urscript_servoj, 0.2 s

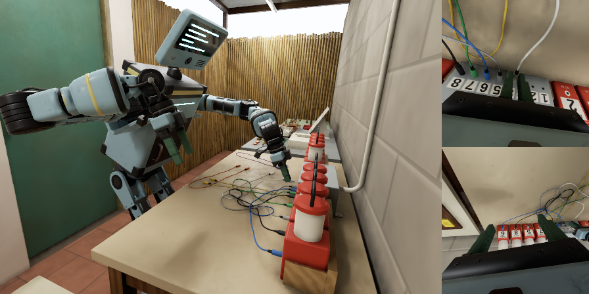R joints 140 94 -97 133 90 -82 25, 394 -394 229, 40 11 -91, -25 97 0, 90. L joints 109 6 -99 68 65 -70 69, 645 5 60, 42 1 -91, 0 100 1, 11. Torso joints 426. Base. Camera 727 -930 413, -37 90 -25, 92 39 3
servoj([2.4408, 1.6404, -1.7013, 2.3214, 1.5785, -1.4273, 0.4439]) # right
rq_move(46) # right
servoj([1.9104, 0.1039, -1.7196, 1.1824, 1.1333, -1.2152, 1.1975]) # left
rq_move(230) # left
set_torso([0.426])
set_base([0.000, 0.000, 0.0000])

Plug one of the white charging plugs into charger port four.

servoj([1.9058, 0.0967, -1.7190, 1.1625, 1.1338, -1.2101, 1.1882]) # left
rq_move(255) # left
set_base([0.000, 0.000, 0.0001])
